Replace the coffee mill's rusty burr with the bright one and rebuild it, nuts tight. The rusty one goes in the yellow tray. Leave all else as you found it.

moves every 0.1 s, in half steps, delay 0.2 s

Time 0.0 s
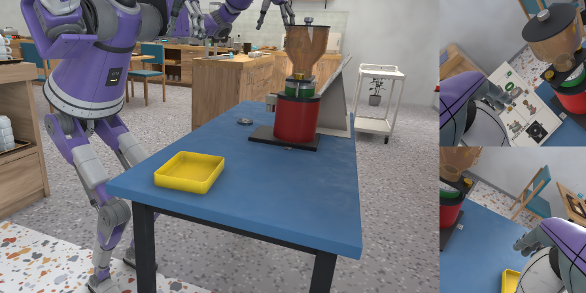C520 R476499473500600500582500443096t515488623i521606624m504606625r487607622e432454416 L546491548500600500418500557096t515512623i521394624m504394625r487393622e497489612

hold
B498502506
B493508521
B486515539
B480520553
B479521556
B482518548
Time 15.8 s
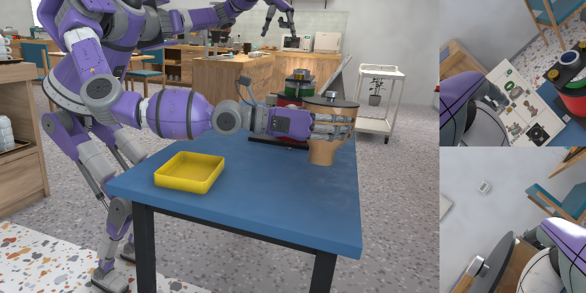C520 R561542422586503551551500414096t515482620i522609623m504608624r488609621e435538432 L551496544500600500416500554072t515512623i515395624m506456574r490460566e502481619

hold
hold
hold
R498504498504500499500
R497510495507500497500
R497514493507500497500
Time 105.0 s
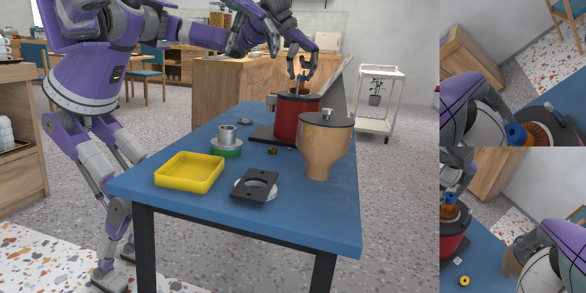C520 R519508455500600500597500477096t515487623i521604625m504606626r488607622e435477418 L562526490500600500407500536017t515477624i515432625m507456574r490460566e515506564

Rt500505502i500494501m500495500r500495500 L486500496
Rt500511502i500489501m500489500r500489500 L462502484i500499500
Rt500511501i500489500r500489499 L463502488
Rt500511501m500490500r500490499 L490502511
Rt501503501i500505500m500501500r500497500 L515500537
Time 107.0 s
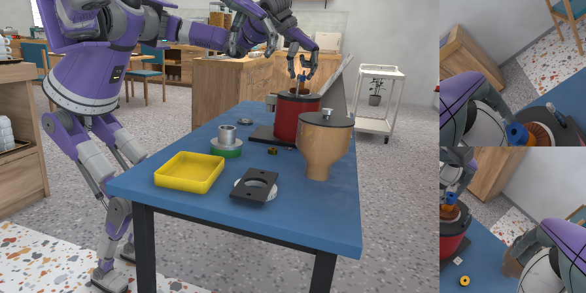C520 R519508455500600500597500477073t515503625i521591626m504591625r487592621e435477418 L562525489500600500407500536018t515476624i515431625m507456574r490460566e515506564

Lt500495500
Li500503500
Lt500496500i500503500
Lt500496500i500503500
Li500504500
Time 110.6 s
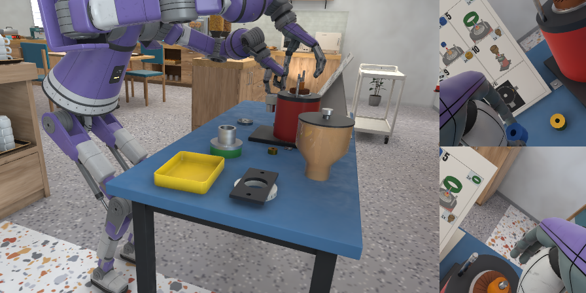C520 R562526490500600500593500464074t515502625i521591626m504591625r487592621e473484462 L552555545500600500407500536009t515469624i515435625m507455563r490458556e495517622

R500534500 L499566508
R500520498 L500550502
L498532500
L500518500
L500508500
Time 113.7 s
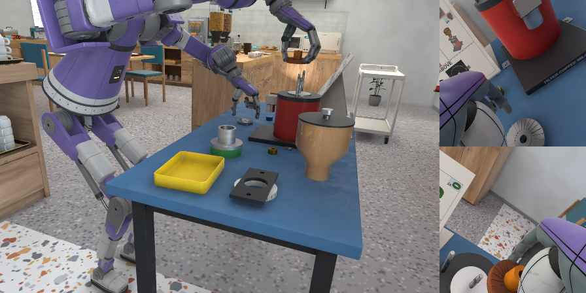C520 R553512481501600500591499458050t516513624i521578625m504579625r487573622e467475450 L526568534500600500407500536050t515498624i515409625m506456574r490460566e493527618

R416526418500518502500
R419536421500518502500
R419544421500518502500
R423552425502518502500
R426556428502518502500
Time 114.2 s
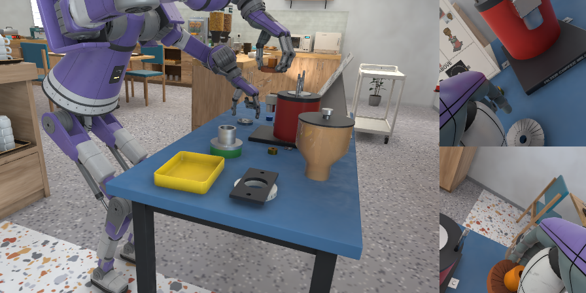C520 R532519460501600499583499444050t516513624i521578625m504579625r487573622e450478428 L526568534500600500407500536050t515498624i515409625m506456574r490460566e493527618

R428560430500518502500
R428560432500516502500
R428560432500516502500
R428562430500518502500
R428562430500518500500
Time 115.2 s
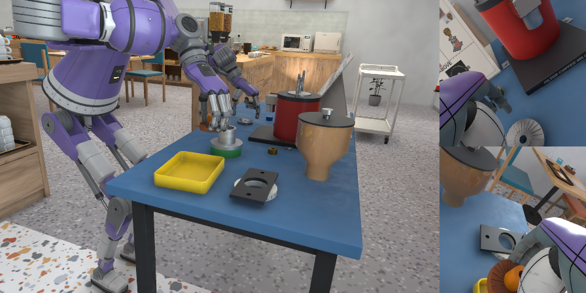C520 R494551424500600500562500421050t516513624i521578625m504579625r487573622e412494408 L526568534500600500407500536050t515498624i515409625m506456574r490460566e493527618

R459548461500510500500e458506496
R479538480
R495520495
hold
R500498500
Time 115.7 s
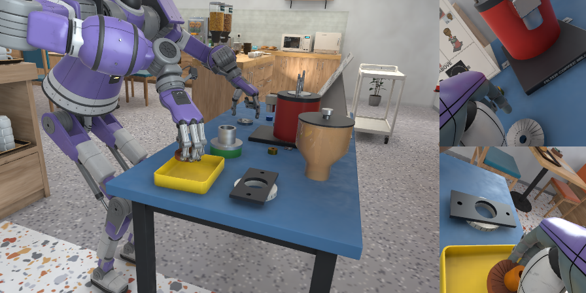C520 R485562416500600500556500417050t516513624i521578625m504579625r487573622e403497407 L526568534500600500407500536050t515498624i515409625m506456574r490460566e493527618

hold
L500502500
R504502499498500502500 L500510500
R509508497497500506500 L500518500
R509522497497500506500 L500522500
R506534499497500504500 L500522500
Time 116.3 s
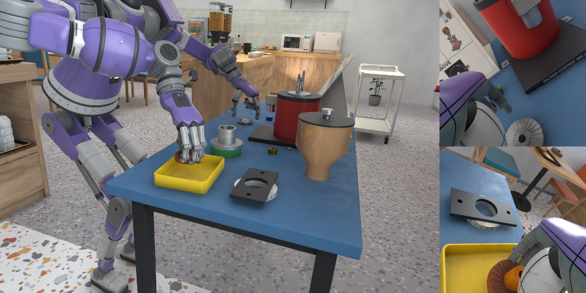C520 R485563415498600499556500417050t516513624i521578625m504579625r487573622e404497407 L526569534500600500407500536050t515498624i515409625m506456574r490460566e493528617

R502538500 L500520502
R500534500 L500516502
R500526500t500522497i499486498m500493499r501499500 L500510500
R500516500
R500508500r501496499
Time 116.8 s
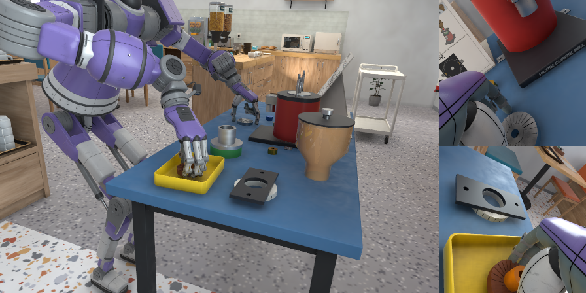C520 R486572415496600498556500417050t516513624i521578625m504579625r487573622e407500408 L526574534500600500407500536050t515498624i515409625m506456574r490460566e492529618

hold
hold
R500500500500500500500
Li501500500
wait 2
R500498500 Li501500501
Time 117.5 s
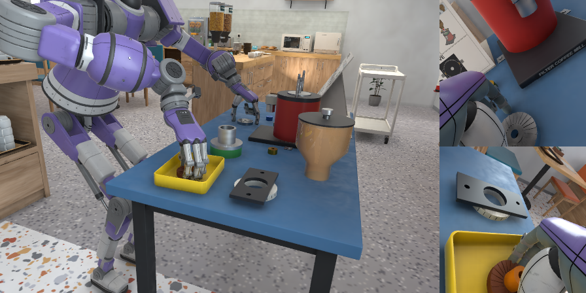C520 R486572415497600497556499417050t515512625i521578626m504578625r488572621e407501408 L527574534500600500407500536050t515498624i515409626m506456574r490460566e492529618

Lt500499501
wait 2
R500504500t501516498i500491499m500496499r500498500 Lt500498500i500501500
R500504500500500502500t500505500i500497500m500499500r500499500 Lt500492499i500507499
Rt500499500i500501500m500501500r500501500 Lt500491499i500509499
Rt500499500i500502500m500501500r500502500 Lt500490500i500510500
Rt500499500i500503500m500502500r500503500 Lt500499500i500502500
Rt500498500i500503500m500503500r500503500 Lt501491500i501510500m500500499r500500499
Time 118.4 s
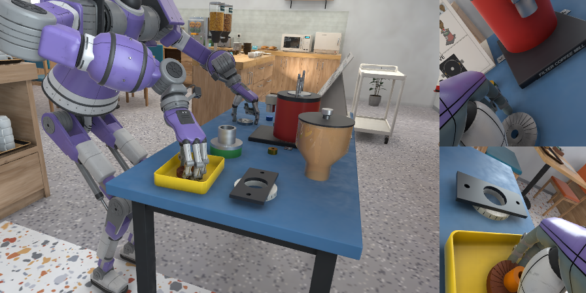C520 R486572415497600497556499417053t515510625i521578626m504579625r488572622e408501408 L526573533500600500407500536041t515492624i515415625m506456574r490460566e492529618

R500498500502500500500t500495500i500508500m500507500r500508500 Lt501483498i501518498m500500497r500500497
R500494500502500498500t500492500i499513500m500509500r500515500 Lt502477497i502523497
R500488500503500496500t500494500 L500502502t501479497m500500497r500500497
R500484500503500496500t500498500i500504500 L500496502t501478496i502522496m500500497r500500497
R500484500503500496500i500499500 L500482502i502523496m500500497
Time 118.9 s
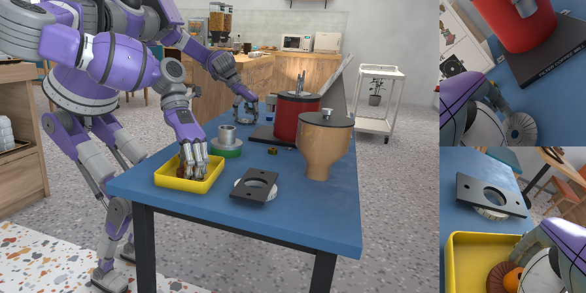C520 R486571415497600498556500417069t515504625i521589626m503587626r488584622e407500408 L527573533500600500407500536033t515487624i515420625m506456572r490460563e492529618

R502486502503500496500 L500462500m500500497r500500497
Rt500501500 L503436494m500500497r500499497
R500496500i500499500 L510414489
L518400478m500500497r500499498
L525392469
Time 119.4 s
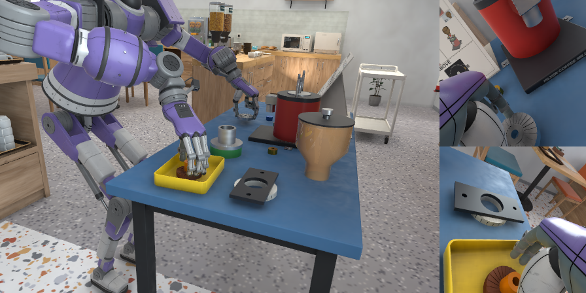C520 R486568415500600500556500417071t515504625i521590626m503589625r488589622e405499408 L527564533500600500407500536033t515486624i515421625m506456567r490459559e495527616

L530388464m500500497r500499498e554468442
L530390464
L530388462
L530390462e546444438
L530390460e544416452
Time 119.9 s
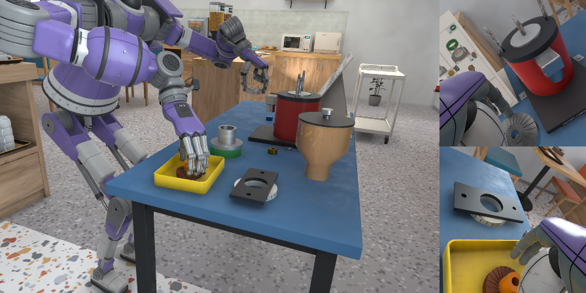C520 R486568415500600500556500417070t515504625i521589626m503589625r488589622e405499408 L533537525500600500407500536033t515486624i515421625m506456563r490458556e507519601

L535396459e537400459
L545406444e530410448
L557424432e523434431
L565454419e518456414
L570480414498500498500
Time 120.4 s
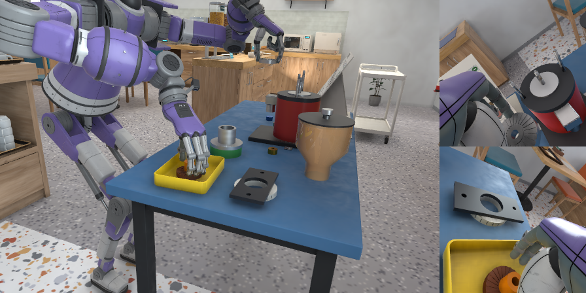C520 R486568415500600500556500417070t515504625i521589626m503589625r488589622e405499408 L543512513499600500407499536033t515486624i515421625m506456563r490458556e516498586

L573500410
L567516419
L550542441
L527562468
L512562490
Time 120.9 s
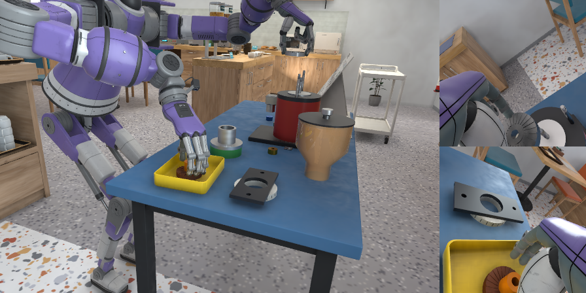C520 R486568415500600500556500417070t515504625i521589626m503589625r488589622e405500408 L560509492499600500407499536033t515486624i515421625m506456563r490458556e517494565

L504546499
L500524500
L498510500
hold
hold
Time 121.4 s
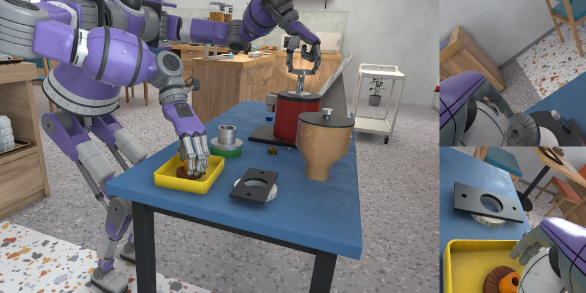C520 R486568415500600500556500417070t515504625i521589626m503589625r488589622e405500408 L562521489500600500407500536033t515486624i515421625m506456563r490458556e517500565

L500502500
L502506500
L502510500498500502500
L500512502
L500512502
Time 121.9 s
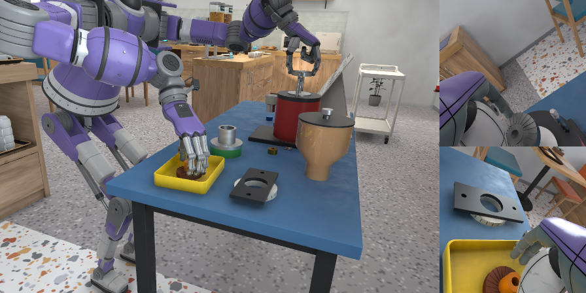C520 R486568415500600500556500417070t515504625i521589626m503589625r488589622e405500407 L563522489500600499407500536033t515486624i515421625m506456563r490458556e517501566

L500510500
L500510500
L500510500
L500510500
L500510500e499498504
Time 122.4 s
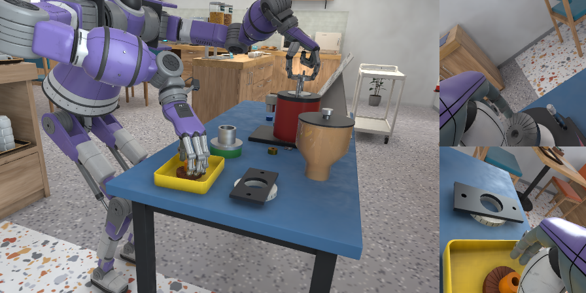C520 R486568415500600500556500417070t515504625i521589626m503589625r488589622e405500407 L563525490500600499407500536033t515486624i515421625m506456563r490458556e516503566

L500510500
L500510500
L498512500
L500510500
L500510500
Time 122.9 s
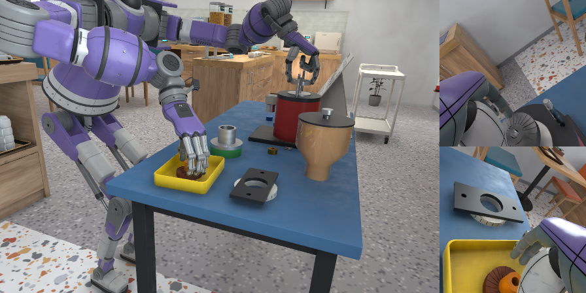C520 R486568415500600500556500417070t515504625i521589626m503589625r488589622e405499408 L562529489500600499407500536033t515486624i515421625m506456563r490458556e516504567

L500510500
L498510500
L500512500
L500512500
L500510500
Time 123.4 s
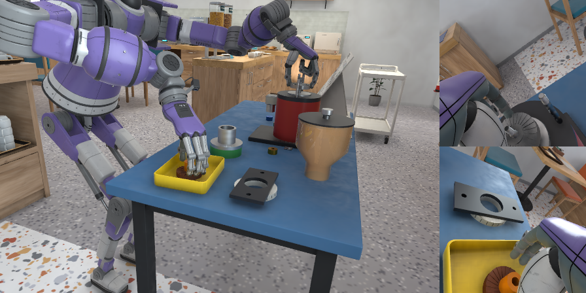C520 R486568415500600500556500417070t515504625i521589626m503589625r488589622e405499408 L562532489500600499407500536033t515486624i515421625m506456563r490458556e516505568

L498510500
L500510500
L500510500
L500506500
hold
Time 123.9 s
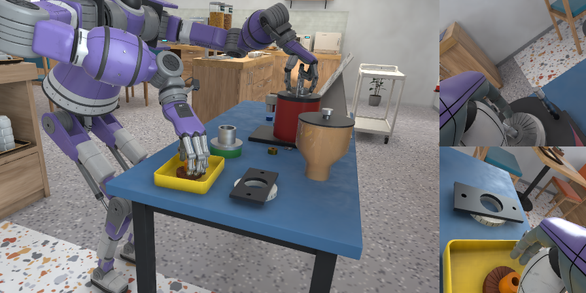C520 R486568415500600500556500417070t515504625i521589626m503589625r488589622e405499408 L563535489500600499407500536033t515486624i515421625m506456563r490458556e516507568

hold
R498500500t500504500i500496500m501495500r500495500 L500502500t501488499i501513499m500499500r500499500
R496500501t500509500i500490500m501489500r500489500 Lt500499500i500501500m500499500r500499500
Rt500511500i500489500m500488500r500488500 Lt500501500i500499500m500501500r500501500
Rt500510500i500489500m500488500r500488500 L500498500t500501500i500499500m500501500r500501500
Rt500510500i500488500m500488500r500488500 L500486500t500502500i500498500
Rt500510500i500487500m500488500r500488500 L500470500t500502500i500498500
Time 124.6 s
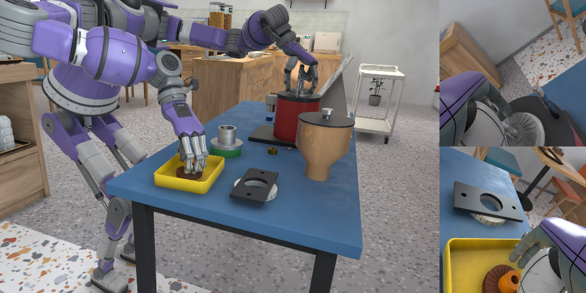C520 R486568415500600500556500417051t515513625i521579626m504578626r488579622e404499408 L563535489500600499407500536035t515488624i515419625m506456563r490458556e516507568

Rt500510500i500487500m500487500r500488500 L500452500t500508500i500492500m500500504r500501503
Rt500511500i500494500m500494500r500495500 L500438500t500512500i500488500m500500506r500501505
Rt500511500i500494500m500495500r500495500 L500430500t500512500i500488500m500499507r500502506
Rt500505499i500495499m500498499 L499432504m500500506r500501506
Rt501508497i500492498m500495498r500492500 L495436521m500500505r500500505e504462511
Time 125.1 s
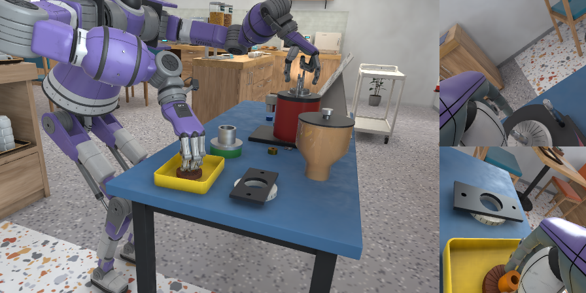C520 R486568415500600500556500417020t515527625i521563626m504563626r488563622e404499408 L563524489500600499407500536050t515497624i515409626m506456567r490459560e516501566

Rt501514494i500489496m500493497 L492444541
Rt502516495 L487468573m500500502
R500496500i499490497m500494498r500497500 L483498597r500500501
R500486500 L482528604502500500500m500500501
R502468500 L480544602
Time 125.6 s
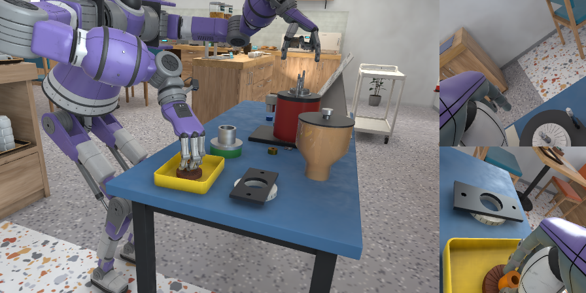C520 R486568415500600500556500417015t515530624i522560625m504561625r488556622e404499408 L560512500500600499407501536057t515503624i515404625m506456573r490460565e517497578

R504448503m501494498 L482560592
R509432509500498500500 L484574587e467532598
R526426526500494500500 L486582575
R546426544500488500500 L487590569
R559434560500484502500 L488594561
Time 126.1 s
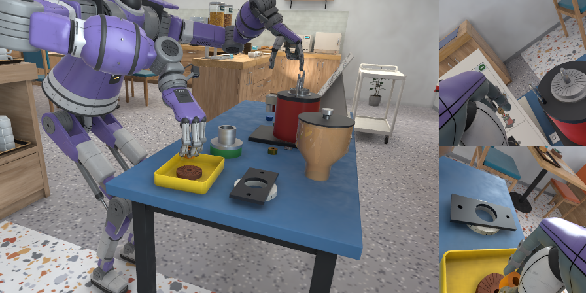C520 R487556417500600500556499417014t516530624i521559625m504561625r488554622e405495407 L556525524501600499407501536057t515503624i515404625m506456574r490460566e510506603

R568436567500484502500e579470514 L489596559
R572438572500484500500e584464521 L489596559
R572438572500482500500t500515495i500492497m500493497e579468524 L489596557
R570440570500482500500 L490592553
R572438570500484500500 L491586547
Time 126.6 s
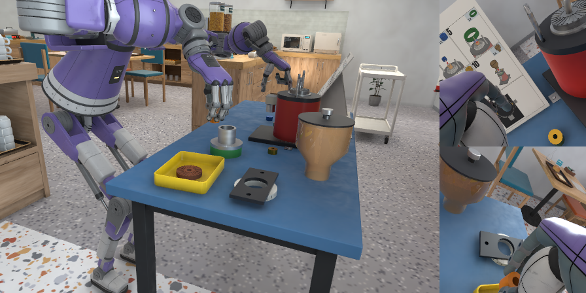C520 R503539433500600500567500426014t516530624i521559625m504561625r488554622e424488411 L553550540500600499407500536057t515503624i515404625m506456574r490460566e499512620

R572438570500484498500 L493564531
R572438570500482498500 L496544516
R570440570500482500500 L499520504
R570438570500482500500 L500508500502500500500
R570438572500484500500
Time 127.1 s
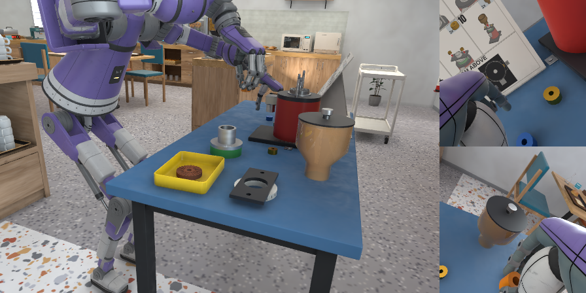C520 R522524450500600500578500437014t516531624i522559625m504561625r488554622e444481422 L551567549500600499407500536057t515503624i515404625m506456574r490460566e494514625

R572440572500484498500
R573450574500482498500
R577458575500482498500
R581472579500482498500
R582484582500482498500
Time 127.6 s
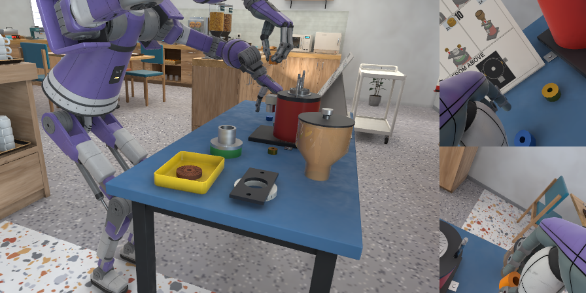C520 R541509469499600500587500450014t516531624i522559625m504561625r488554622e460474440 L551567548500600500407500536057t515503624i515404625m506456574r490460566e494514625

R579502577500484498500
R572520570500486498500t499514496
R549546548498490498500
R527564524
R509560505500498498500
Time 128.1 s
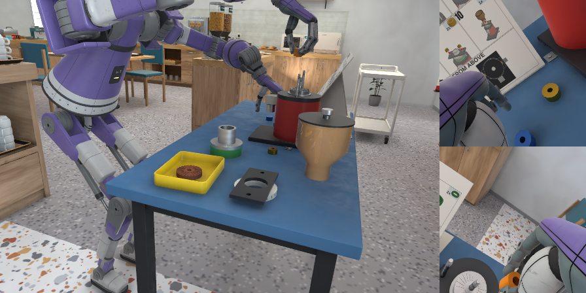C520 R560509488499600500593501463014t515531624i522559625m504561625r488554622e472475464 L551567549500600500407500536057t515503624i515404625m506456574r490460566e494514625

R504546501
R500524498
hold
hold
R500500500
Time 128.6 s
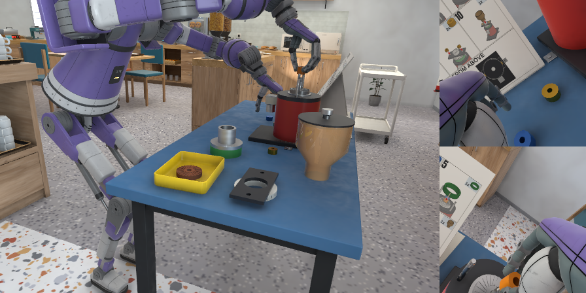C520 R562520490500600500593500464014t515530624i521558625m504561625r488554622e473480463 L551567548500600500407500536057t515503624i515404625m506456574r490460566e494514625

hold
R502504502496500499500
R504508503492500499500
R503510505492500499500
R502512502
R500512502498500500500
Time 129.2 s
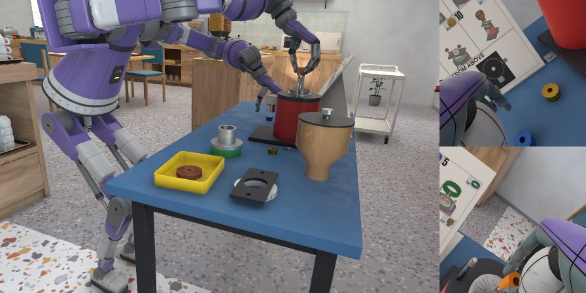C520 R563521490501600497593498464014t515530624i521558625m504561625r488554622e473481464 L551567548500600500407500536057t515503624i515404625m506456574r490460566e494514625

R500512500498500500500t501515496i499493498m501492497
R500512500
R500512500
R500512500
R500514500t501514496
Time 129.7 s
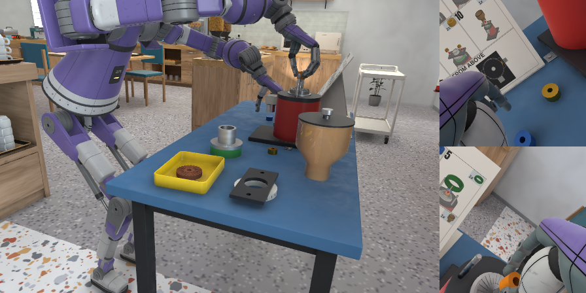C520 R563524491501600495593497464014t515530624i521559625m504561626r488554622e473482464 L551567548500600500407500536057t515503624i515404625m506456574r490460566e494514625

R500514500t501513496
R500512500i499494498
R500510500t501512497
R500512500
R500512500
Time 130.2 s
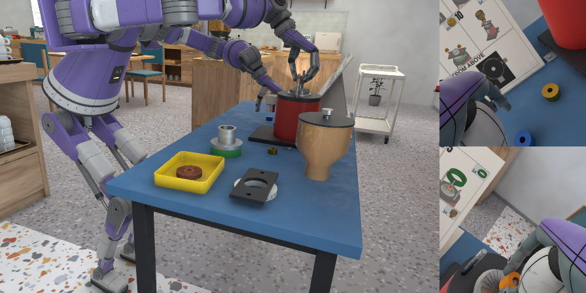C520 R563527490501600495593497464014t515530624i521559625m504561626r488554622e474484464 L551567548500600500407500536057t515503624i515404625m506456574r490460566e494514625

R500512500
R500512500
R500512500
R500508500t500511497i500495498m500493497
R500504500
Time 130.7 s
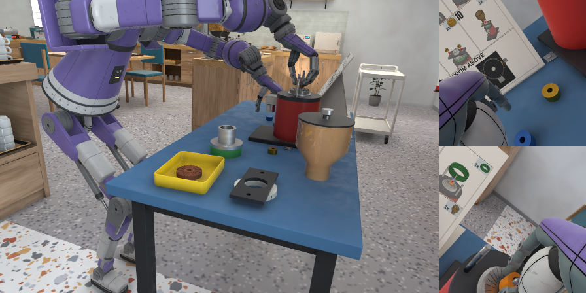C520 R563530490501600495593497464014t515530624i521559625m504561626r488554622e474485464 L551567548500600500407500536057t515503624i515404625m506456574r490460566e494514625

hold
Rt500513496i500494498
Rt500512496 Lt500498500i500501500
Rt500506499i500497500m500497499 L500510502t500493500i500507500
Rt500499500i499500500m500501500 L502522502t500487500i500512500
Rt500499500i500501500r500501500 L502530502t500488500i500511500
R500500500t500498500i500502500m500502500r500502500 L500528500t500488500i500511500
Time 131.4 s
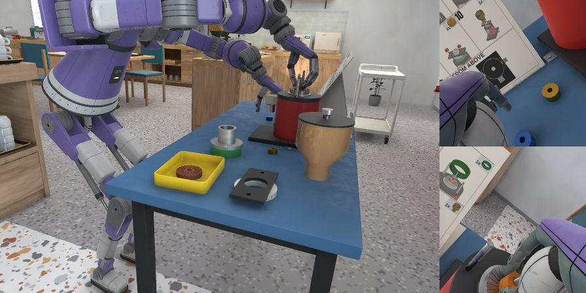C520 R563531490501600495593497464015t515530624i521559625m504561626r488554622e474485463 L551568549500600500407500536051t515499624i515408626m506456574r490460566e494515625

R500490500t500498500i500503500m500502500r500503500 L500520500t500489500i500512500e500500500
R500476500t500496500i500504500m500504500r500505500 L500508500t500490500i500512500
R500458500t500492500i500511500m500510500r500513500 Lt500491500i500512500
R498442500t500487500i500516500m500515500r500518500 Lt500491500i500513500
R496432499t500484500i500519500m500518500r500521500 Lt500491500i500508500
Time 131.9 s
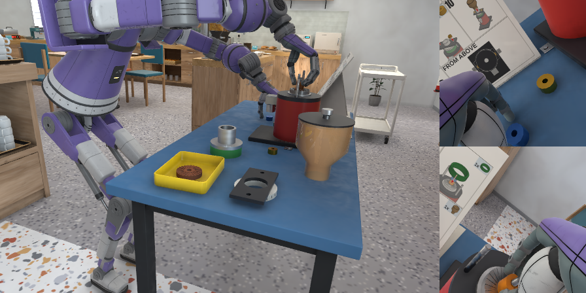C520 R563528490501600495593497464023t515526624i521563625m504565626r488558622e474483464 L552573549500600500407500536024t515481624i515426626m506456574r490460566e494515624

R492430497t500482500i500519500m500518500r500522500 Lt500490500i500506500
R471446481t500482500i500518500m500518500r500518500 Lt500498499i500505499
R443466463t500482500i500518500m500518500r500519499 Lt501494498i502511497m500500498r500500498
R420494445502500500500t500483499i500517499m500518500r500517499 Lt501488496i503518494m500500497r500500497
R410514441m501512499 Lt502484495i503517494m500500497
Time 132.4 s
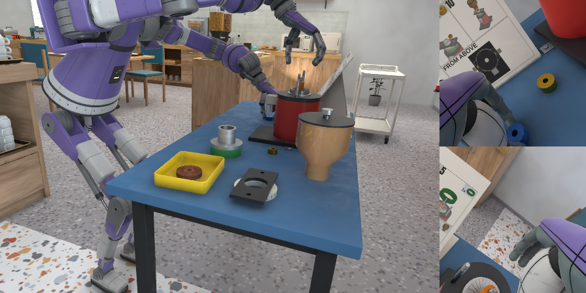C520 R559513488501600495593497464075t515501625i521591626m504592626r488589622e470475457 L552573549500600500407500536011t515473624i515436626m506456574r490460566e494515624

R410532443504500503500r500508500 L500490500t501483495m500500497r500500497
R413542446r500505500 L500476500m500500497r500500497
R415554446i500501500 L500456498m500500497
R421562449504500503500r500501500 L501438496t502483496m500500497r500500497
R425572452 L504424486
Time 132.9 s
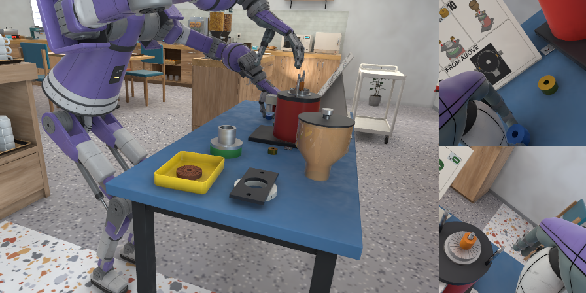C520 R537518474502600496593497464096t515488623i521605624m504606625r487606621e455479432 L551570549500600500407500536010t515472624i516439625m506456569r490460561e494514625

R428576454 L506414473m500500497r500499497
R432578457502502502500 L507410457
R434578457504502503500 L510408449
R435576460 L511406445m500500497r500499498e545482446
R441574462 L511406443
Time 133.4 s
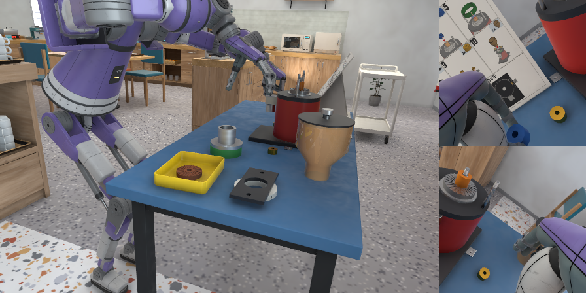C520 R518537463501600498593499464096t515487623i521605625m504606625r487607621e438489418 L553549542500600500407500536010t515472624i516439625m507456566r490459558e500511618

R459560475 L511406443
R478548486 L511404443
R493526495502500500500 L511406443
L511410441
L513418429
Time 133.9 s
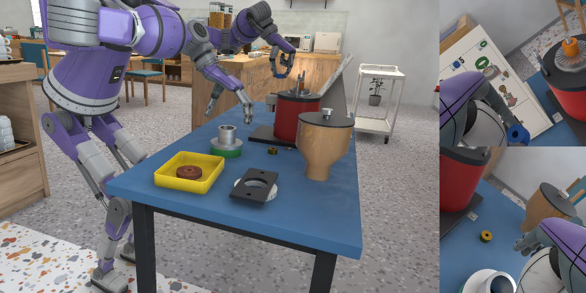C520 R507552456500600499593500464096t515487623i521605625m504606625r487607621e429496413 L555525528500600500407500536010t515472624i516439625m507456563r490458556e511504601

L515430417e526456411
L517454405e521458402
Re502494500 L520472396e512470399
L520498398e505484406
L518518408e498494419
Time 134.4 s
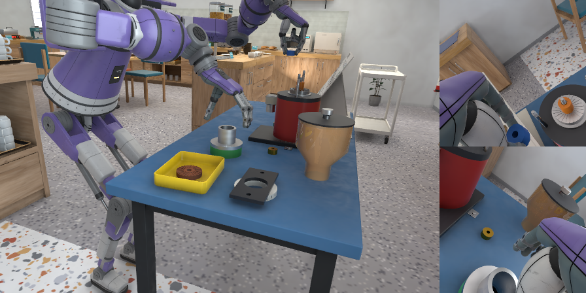C520 R507553456500600500593500464096t515488623i521605625m504606625r487607621e429496413 L559507507499600500407499536010t515472624i516439625m507456563r490458556e517494577

L512544435e498512449
L508560463
L504562488
L501548496
L500528500t503483495m500499500r500499500
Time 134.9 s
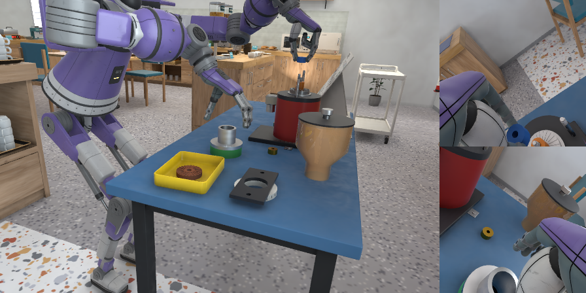C520 R507553456500600500593500464096t515487623i521605625m504606625r487607621e429495413 L562516490499600501407499536010t515472624i516439625m507456563r490458556e517497565

hold
hold
hold
L502502500
L504504501
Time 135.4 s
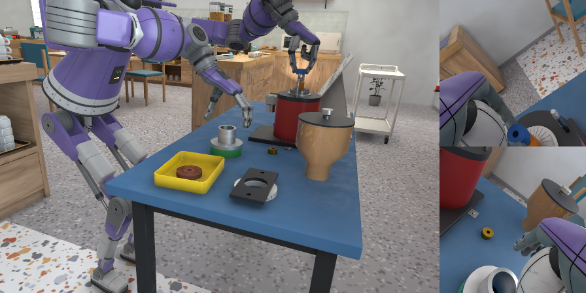C520 R507552456500600500593500464096t515487623i521605625m504606625r487607621e429495413 L562521490500600500407500536010t516472624i516439625m507455563r490457556e517499566

L506508501502500502500
L504512501
L502512500
L502512500
L500512500
